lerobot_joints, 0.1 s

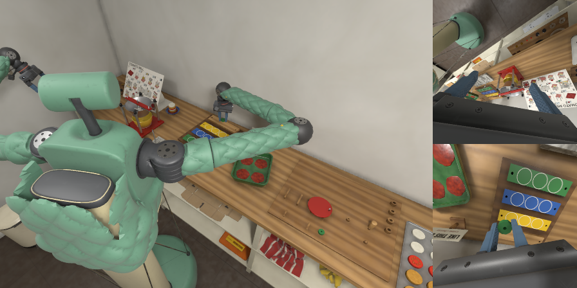R joints 93 67 -96 119 -91 86 -125, 656 -357 211, -1 0 -100, 6 100 0, 28. L joints 111 99 -89 110 117 -98 -56, 519 639 424, 12 -41 -91, 96 29 0, 110. Torso joints 760. Base. Camera -455 -516 1098, 70 13 -70, 17 -99 -1
{"right_j1.pos": 92.8, "right_j2.pos": 67.1, "right_j3.pos": -96.5, "right_j4.pos": 119.0, "right_j5.pos": -90.9, "right_j6.pos": 86.0, "right_j7.pos": -124.5, "right_grip.pos": 25, "left_j1.pos": 110.6, "left_j2.pos": 99.2, "left_j3.pos": -89.1, "left_j4.pos": 110.2, "left_j5.pos": 116.6, "left_j6.pos": -97.7, "left_j7.pos": -56.1, "left_grip.pos": 100, "t1.pos": 760.3, "forward.pos": 0.0, "left.pos": 0.0, "turn_left.pos": 0.0}

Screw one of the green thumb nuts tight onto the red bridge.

{"right_j1.pos": 93.7, "right_j2.pos": 60.8, "right_j3.pos": -96.9, "right_j4.pos": 118.5, "right_j5.pos": -90.1, "right_j6.pos": 85.9, "right_j7.pos": -122.8, "right_grip.pos": 0, "left_j1.pos": 110.5, "left_j2.pos": 99.2, "left_j3.pos": -89.2, "left_j4.pos": 110.3, "left_j5.pos": 116.6, "left_j6.pos": -97.5, "left_j7.pos": -56.1, "left_grip.pos": 100, "t1.pos": 762.2, "forward.pos": -0.2, "left.pos": -0.1, "turn_left.pos": -0.1}
